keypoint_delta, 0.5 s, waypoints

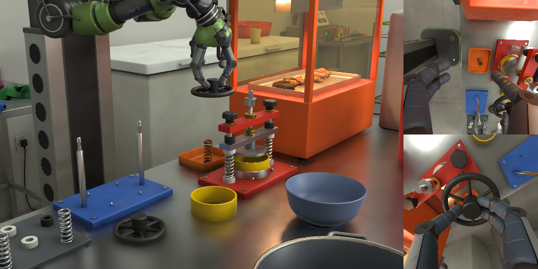R 27 231 1219, -1 100 0, -95 -1 -31, 23, tips 0 -21 145, 12 20 146, -12 19 147. L 24 208 1406, 0 100 0, 71 0 -71, 69, tips 0 44 146, 12 -42 147, -12 -42 147. Base. Camera 488, 0 29 96, 100 0 0

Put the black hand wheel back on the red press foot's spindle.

R589467494486500496514500505t500515495i500487496m500485495 L500500500504500497498500504t500500500i500500500m500499500 B500500500
